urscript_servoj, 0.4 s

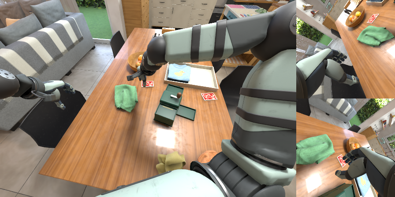R joints 144 20 52 110 53 -6 -8, 516 -95 940, 0 -1 -100, 100 8 0, 37, tips 13 14 104, 18 64 105, 3 64 105, -11 64 102. L joints 140 57 70 118 72 -8 -41, 467 230 966, -1 0 -100, -97 26 1, 66, tips 12 0 104, 17 -78 105, 3 -79 105, -11 -79 102. Torso joints 583. Base. Head -15 52. Camera 126 -19 1309, 59 -16 -79, -26 -97 0
servoj([2.5215, 0.3548, 0.9046, 1.9147, 0.9167, -0.0990, -0.1483]) # right
rq_move(138) # right
set_thumb([0.013, 0.014, 0.104]) # right
set_index([0.018, 0.064, 0.105]) # right
set_middle([0.003, 0.064, 0.105]) # right
set_ring([-0.011, 0.064, 0.102]) # right
servoj([2.4507, 0.9946, 1.2171, 2.0635, 1.2530, -0.1372, -0.7196]) # left
rq_move(45) # left
set_thumb([0.012, 0.000, 0.104]) # left
set_index([0.017, -0.078, 0.105]) # left
set_middle([0.003, -0.079, 0.105]) # left
set_ring([-0.011, -0.079, 0.102]) # left
set_torso([0.583])
set_base([0.000, 0.000, 0.0000])
set_head([-0.2614, 0.9063])

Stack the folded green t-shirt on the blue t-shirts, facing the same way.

servoj([2.4422, 0.1855, 0.9724, 1.9746, 0.8823, 0.0068, 0.0173]) # right
set_thumb([0.012, 0.000, 0.105]) # left
set_index([0.017, -0.079, 0.105]) # left
set_middle([0.003, -0.080, 0.105]) # left
set_ring([-0.010, -0.079, 0.102]) # left
set_head([-0.2594, 0.9067])
